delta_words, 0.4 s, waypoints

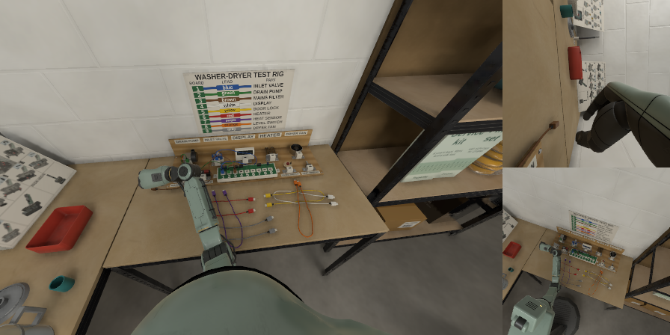R -472 607 506, -57 59 57, -81 -29 -51, 14, tips 19 32 149, 20 79 150, 8 52 90, -13 49 80. Base. Head -17 46. Camera 1516, 0 72 70, 100 0 0

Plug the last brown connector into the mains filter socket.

R right 1 down 24 near 1 tipaway 12 ccw 18 tipright 10t500500500i500500500m500500499r500500499 B500500500
